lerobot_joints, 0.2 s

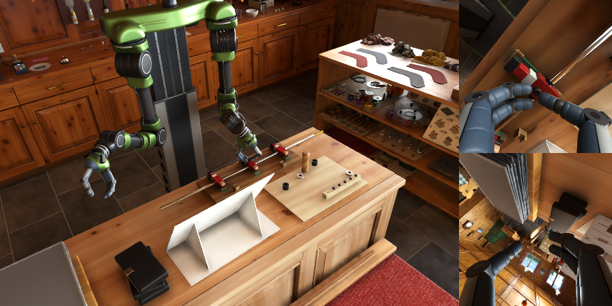R joints 50 -10 136 0 -38 -144, 434 -556 1146, 77 -32 -55, -9 80 -60, 41, tips 0 -30 145, 12 29 147, -12 29 147. L joints -30 -14 127 -39 -93 -118, 382 132 936, 5 1 -100, 76 65 4, 7, tips 0 12 128, 12 -14 132, -12 -10 129. Torso joints 690. Base. Camera 1503 -664 1967, -69 43 -58, 56 83 -6
{"right_j1.pos": 49.8, "right_j2.pos": -10.2, "right_j3.pos": 136.2, "right_j4.pos": 0.4, "right_j5.pos": -38.1, "right_j6.pos": -144.4, "right_grip.pos": 33, "right_thumb_x.pos": 0.0, "right_thumb_y.pos": -29.8, "right_thumb_z.pos": 145.4, "right_index_x.pos": 11.5, "right_index_y.pos": 28.7, "right_index_z.pos": 146.5, "right_middle_x.pos": -11.5, "right_middle_y.pos": 28.6, "right_middle_z.pos": 146.6, "left_j1.pos": -29.9, "left_j2.pos": -14.5, "left_j3.pos": 127.1, "left_j4.pos": -39.1, "left_j5.pos": -93.5, "left_j6.pos": -118.4, "left_grip.pos": 6, "left_thumb_x.pos": 0.0, "left_thumb_y.pos": 12.2, "left_thumb_z.pos": 128.4, "left_index_x.pos": 11.5, "left_index_y.pos": -13.7, "left_index_z.pos": 131.5, "left_middle_x.pos": -11.5, "left_middle_y.pos": -10.5, "left_middle_z.pos": 129.4, "t1.pos": 689.8, "forward.pos": 0.0, "left.pos": 0.0, "turn_left.pos": 0.0}

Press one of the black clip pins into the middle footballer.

{"right_j1.pos": 49.8, "right_j2.pos": -10.2, "right_j3.pos": 136.2, "right_j4.pos": 0.4, "right_j5.pos": -38.1, "right_j6.pos": -144.5, "right_grip.pos": 33, "right_thumb_x.pos": 0.0, "right_thumb_y.pos": -30.2, "right_thumb_z.pos": 145.9, "right_index_x.pos": 11.5, "right_index_y.pos": 28.5, "right_index_z.pos": 147.0, "right_middle_x.pos": -11.5, "right_middle_y.pos": 28.4, "right_middle_z.pos": 147.1, "left_j1.pos": -30.0, "left_j2.pos": -14.5, "left_j3.pos": 127.2, "left_j4.pos": -39.1, "left_j5.pos": -93.5, "left_j6.pos": -118.4, "left_grip.pos": 9, "left_thumb_x.pos": 0.0, "left_thumb_y.pos": 14.4, "left_thumb_z.pos": 129.1, "left_index_x.pos": 11.5, "left_index_y.pos": -14.7, "left_index_z.pos": 131.5, "left_middle_x.pos": -11.5, "left_middle_y.pos": -12.2, "left_middle_z.pos": 129.4, "t1.pos": 689.9, "forward.pos": 0.0, "left.pos": -0.2, "turn_left.pos": 0.0}
